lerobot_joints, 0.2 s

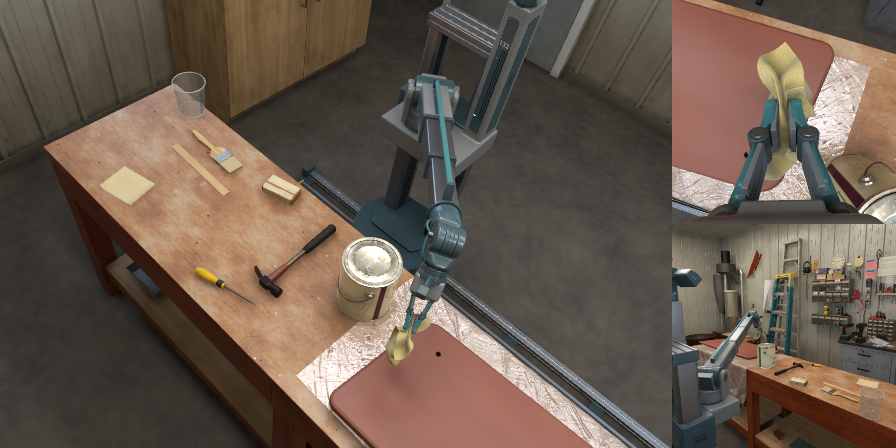R joints -36 107 221 221 -10 -72 -163, 877 548 1158, 56 19 -81, 32 -95 0, 7. Torso joints 591. Base. Camera 1581 803 2383, -50 -37 -78, -68 72 9
{"j1.pos": -35.8, "j2.pos": 106.8, "j3.pos": 221.3, "j4.pos": 221.2, "j5.pos": -10.5, "j6.pos": -72.3, "j7.pos": -162.8, "grip.pos": 7, "t1.pos": 590.9, "forward.pos": 0.0, "left.pos": 0.0, "turn_left.pos": 0.0}

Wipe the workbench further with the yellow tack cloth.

{"j1.pos": -35.8, "j2.pos": 106.8, "j3.pos": 221.3, "j4.pos": 221.3, "j5.pos": -10.5, "j6.pos": -72.3, "j7.pos": -162.8, "grip.pos": 6, "t1.pos": 590.8, "forward.pos": 0.0, "left.pos": -0.1, "turn_left.pos": 0.0}
